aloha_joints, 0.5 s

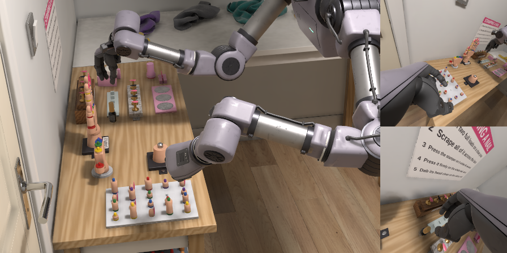R joints 38 -10 76 -41 -91 51, 627 -277 158, 1 -2 -100, 57 -82 3, 29, tips 15 25 125, 22 69 125, 5 69 126, -11 40 66, -27 38 59. L joints 3 58 114 95 -68 23, 441 311 182, -29 -67 -69, -96 25 16, 23, tips 15 -20 125, 23 -73 125, 5 -43 74, -11 -40 66, -27 -38 59. Torso joints 489. Base. Camera 565 1565 949, -9 -88 -47, -99 13 -5
[0.049, 1.010, 1.986, 1.658, -1.182, 0.403, 0.24, 0.015, -0.020, 0.125, 0.023, -0.073, 0.125, 0.005, -0.043, 0.074, -0.011, -0.040, 0.066, -0.027, -0.038, 0.059, 0.656, -0.183, 1.331, -0.716, -1.590, 0.884, 0.30, 0.015, 0.025, 0.125, 0.022, 0.069, 0.125, 0.005, 0.069, 0.126, -0.011, 0.040, 0.066, -0.027, 0.038, 0.059, 0.489, 0.000, 0.000, 0.000]

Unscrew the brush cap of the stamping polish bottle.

[0.049, 1.010, 1.986, 1.658, -1.182, 0.403, 0.25, 0.014, -0.020, 0.124, 0.023, -0.074, 0.125, 0.005, -0.043, 0.074, -0.011, -0.040, 0.066, -0.027, -0.038, 0.059, 0.598, -0.163, 1.247, -0.706, -1.477, 0.971, 0.30, 0.015, 0.025, 0.125, 0.022, 0.069, 0.125, 0.005, 0.069, 0.126, -0.011, 0.040, 0.066, -0.027, 0.038, 0.059, 0.489, 0.000, 0.000, 0.000]
